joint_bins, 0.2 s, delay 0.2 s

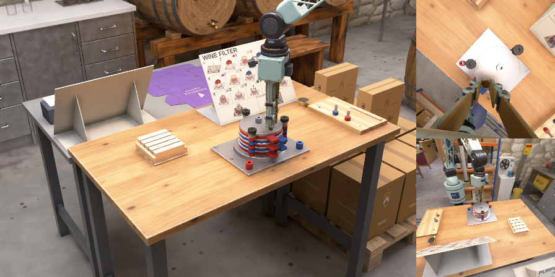R joints -26 28 103 0 49 171, 688 321 136, 0 -1 -100, 57 -82 0, 24. Torso joints 40. Camera -432 1355 899, 72 -49 -48, -57 -82 -2

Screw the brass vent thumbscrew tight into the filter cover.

128 128 128 128 128 121 56 128
